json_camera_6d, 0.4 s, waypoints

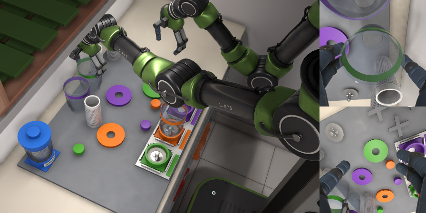R 31 -226 1294, -9 59 80, 75 57 -34, 72, tips 0 -45 145, 12 44 146, -12 44 147. L -257 -145 1311, -9 59 80, -83 -49 27, 80, tips 0 49 145, 12 -48 146, -12 -48 147. Base. Camera 1918, 9 -59 -80
{"right": {"position": [0.031, -0.226, 1.294], "rotation": [0.653, -0.572, 0.496, 0.752, 0.567, -0.336], "gripper": 0.072, "thumb": [0.000, -0.045, 0.145], "index": [0.012, 0.044, 0.146], "middle": [-0.012, 0.044, 0.147]}, "left": {"position": [-0.257, -0.145, 1.311], "rotation": [-0.557, 0.636, -0.534, -0.825, -0.493, 0.274], "gripper": 0.080, "thumb": [0.000, 0.049, 0.145], "index": [0.012, -0.048, 0.146], "middle": [-0.012, -0.048, 0.147]}, "base": [0.000, 0.000, 0.000]}

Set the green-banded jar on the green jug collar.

{"right": {"position": [0.031, -0.226, 1.294], "rotation": [0.653, -0.572, 0.496, 0.752, 0.567, -0.336], "gripper": 0.072, "thumb": [0.000, -0.045, 0.145], "index": [0.012, 0.045, 0.146], "middle": [-0.012, 0.045, 0.147]}, "left": {"position": [-0.251, -0.186, 1.257], "rotation": [-0.557, 0.636, -0.534, -0.825, -0.494, 0.274], "gripper": 0.065, "thumb": [0.000, 0.025, 0.142], "index": [0.012, -0.027, 0.144], "middle": [-0.012, -0.028, 0.145]}, "base": [0.000, 0.000, 0.000]}
